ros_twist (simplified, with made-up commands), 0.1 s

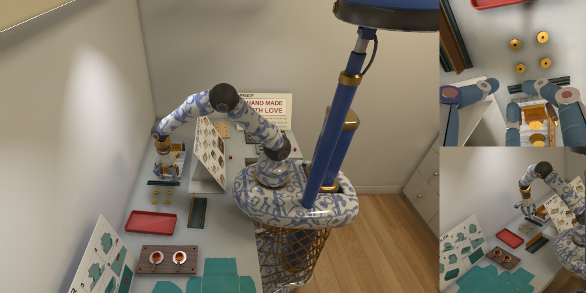R 526 -32 139, -2 -1 -100, 72 -70 0, 32, tips 0 -28 146, 19 11 146, -19 11 146. Base. Camera 308 827 993, -1 -78 -62, -100 1 1

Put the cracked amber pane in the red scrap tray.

twist: {linear: {x: 0.060, y: -0.229, z: 0.003}, angular: {x: 0.05, y: -0.01, z: 0.71}}
gripper: {position: 0.026}
thumb: {thumb_x: 0.000, thumb_y: 0.039, thumb_z: -0.015}
index: {index_x: -0.054, index_y: -0.027, index_z: -0.022}
middle: {middle_x: 0.054, middle_y: -0.034, middle_z: -0.022}
cmd_vel: {linear: {x: 0.000, y: 0.000}, angular: {z: 0.00}}
